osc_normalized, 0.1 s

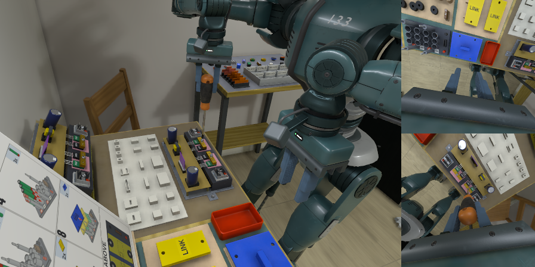R 343 -99 232, 0 -1 -100, 91 -41 0, 32. L 329 275 216, 0 0 -100, 0 -100 0, 34. Base. Camera 609 520 534, -32 -76 -56, -94 35 6

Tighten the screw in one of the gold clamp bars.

[0.001, -0.001, -0.017, 0.000, 0.000, 0.000, 0.64, 0.000, 0.000, 0.000, 0.000, 0.000, 0.000, 0.37, 0.000, 0.000, 0.000]
